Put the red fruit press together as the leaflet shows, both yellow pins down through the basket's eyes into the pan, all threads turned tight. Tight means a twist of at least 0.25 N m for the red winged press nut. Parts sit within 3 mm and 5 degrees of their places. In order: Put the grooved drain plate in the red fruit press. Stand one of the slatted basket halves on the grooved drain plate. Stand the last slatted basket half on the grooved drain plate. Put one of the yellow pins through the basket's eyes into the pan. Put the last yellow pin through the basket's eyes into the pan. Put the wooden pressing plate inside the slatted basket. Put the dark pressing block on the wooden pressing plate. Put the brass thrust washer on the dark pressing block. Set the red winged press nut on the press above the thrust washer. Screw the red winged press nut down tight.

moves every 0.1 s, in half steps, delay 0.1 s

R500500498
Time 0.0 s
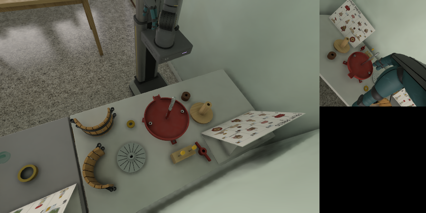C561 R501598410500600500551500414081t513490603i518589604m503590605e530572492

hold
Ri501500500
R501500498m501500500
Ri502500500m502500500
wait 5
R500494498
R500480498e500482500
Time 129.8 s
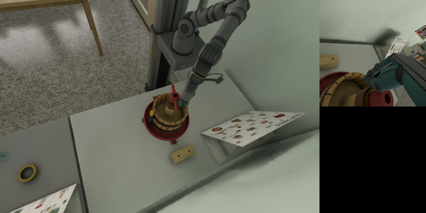C561 R538632324500600501442501419000t513539602i520542605m505539603e588576415

Rt499498500i500498499m500502501
R489498496i500498499
hold
hold
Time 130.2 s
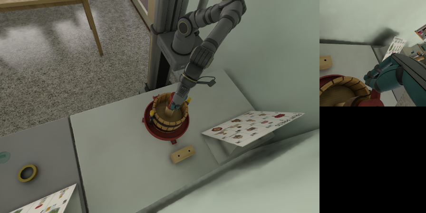C561 R534632322500600500442500419000t513536603i520541605m505540604e585576412

Ri501500500
hold
R482500504t499500500
R452500514i500501501m499501501e483492496
R429500531
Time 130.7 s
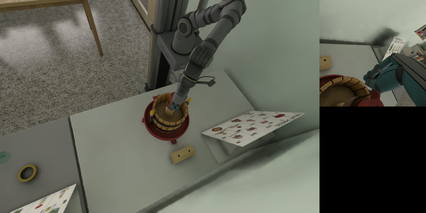C561 R532632322500600500442500419000t513536603i521541605m505540604e584576412

R427500555t499500499
R447500562
R469500551i500497499m500499500
R488500534t500504499i499496499m500499499
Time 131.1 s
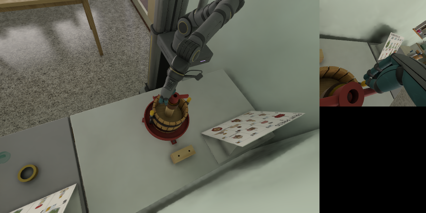C561 R521632331500600500442500419000t513537602i521543606m504540605e580570416

R495502524t501510496i498494497m500496497
R499502523t501512496i497493497m500495497
R501502522
R501502522
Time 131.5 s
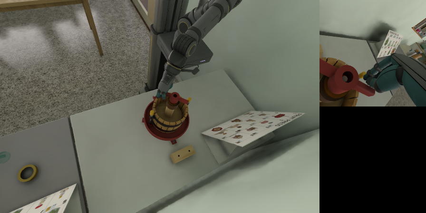C561 R521632335500600500442500419000t513541601i521541605m503538603e580569420

R505500521t501507497m501497498
R505500519t500499501i498496499m502501501
Rt500502499i497492497m501497499
R502502508t501505498i496492497m500496498
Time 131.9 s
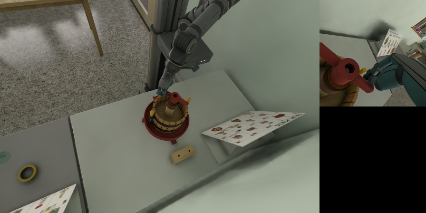C561 R521632338500600500442500419000t514545600i522543606m504538604e581567422

Rt500503499m500497498
Rt500505498i495491496m500495497
Ri496490496
R499500494t500501499i497493497m500498498
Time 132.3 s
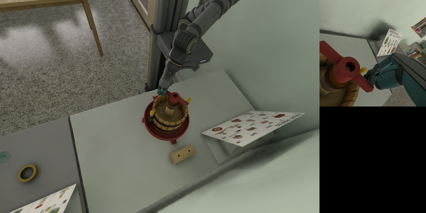C561 R521632339500600500442500419000t514546600i521542606m505538604e581567423

R496500476t499486503i500505500m501512502
R496486466t498470505i500520501m502523503
R496462468t499465504i499528500m501532503
R496436482i499523500m501525502
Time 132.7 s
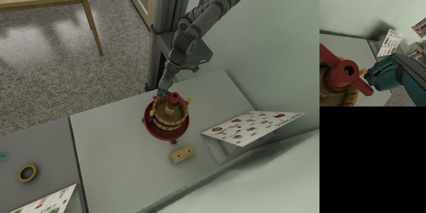C561 R521631335500600500442500419008t513531604i522552606m506551605e580569419

R496420499t500480500i498513499m499514500e499496506
R489416513t499486499
R481420523t500495500
R473426533t499500500
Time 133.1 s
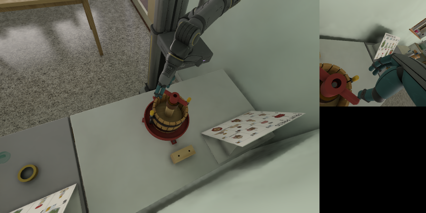C561 R520619335500600500442500419050t513508605i520570606m506570606e580568420

R471430540t500502500
R472436540
R475446533
R481462523
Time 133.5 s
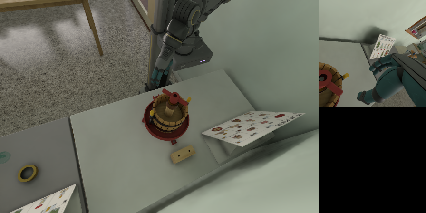C561 R515606342500600500442500419051t513508604i520571606m505570606e576564426

hold
hold
hold
hold
